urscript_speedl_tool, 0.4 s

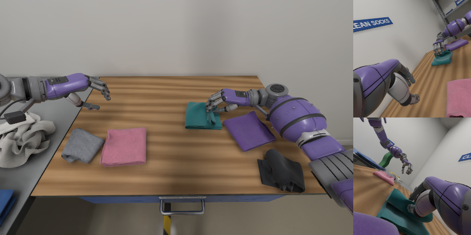R 139 411 382, -66 75 6, -75 -66 6, 3, tips 16 43 122, 22 61 127, 4 60 127, -12 52 122. L -247 318 335, 32 91 27, -69 42 -59, 30, tips 15 -24 124, 21 -69 125, 4 -70 125, -12 -70 122. Base. Head 0 50. Camera 1254, 0 77 64, 100 0 0

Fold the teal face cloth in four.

speedl(in_tool([0.000, -0.031, -0.005, -0.02, 0.00, 0.00]), a=5) # right
rq_move(255) # right
set_thumb([0.000, 0.000, 0.000]) # right
set_index([0.000, 0.000, 0.000]) # right
set_middle([0.000, 0.000, 0.000]) # right
set_ring([0.000, 0.000, 0.000]) # right
speedl(in_tool([0.000, 0.000, 0.000, 0.00, 0.00, 0.00]), a=5) # left
rq_move(174) # left
set_thumb([0.000, 0.000, 0.000]) # left
set_index([0.000, 0.000, 0.000]) # left
set_middle([0.000, 0.000, 0.000]) # left
set_ring([0.000, 0.000, 0.000]) # left
set_base([0.000, 0.000, 0.000])
set_head([0.00, 0.00])
